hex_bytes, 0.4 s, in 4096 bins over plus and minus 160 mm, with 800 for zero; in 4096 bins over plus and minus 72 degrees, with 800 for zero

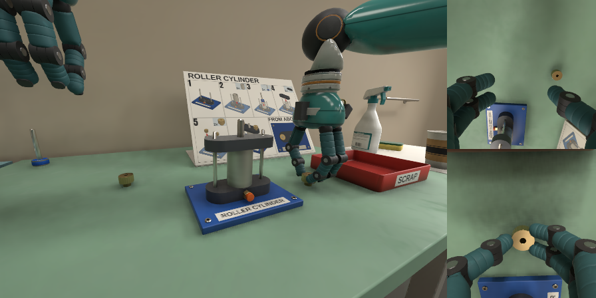R 167 115 301, 0 100 1, 39 1 -92, 16, tips 0 -18 145, 12 16 146, -12 15 146. L -187 -39 200, -1 100 -1, -39 0 92, 57, tips 0 38 145, 12 -37 146, -12 -36 146. Base. Head 1 13. Camera 141, 0 22 98, 100 0 0

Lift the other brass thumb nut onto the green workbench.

7FF8007EF800800800CE08007AF80D8008428098008428093C974182C8008008008C3800800800800800800800800800800800800800800
